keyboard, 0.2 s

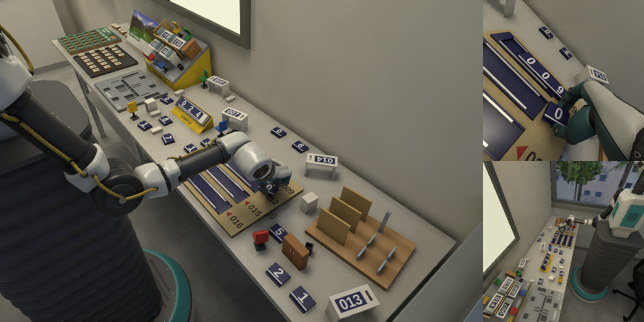R 78 711 654, 2 100 1, 63 -2 77, 30, tips 15 25 124, 24 69 125, 7 70 125, -10 41 60, -21 40 54. Base. Camera 754, -1 68 74, 100 1 0

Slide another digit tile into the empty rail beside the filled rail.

> a1 s8 e8 x15 thumb 0 3 -1 index -1 -3 -1 middle 0 -1 -1
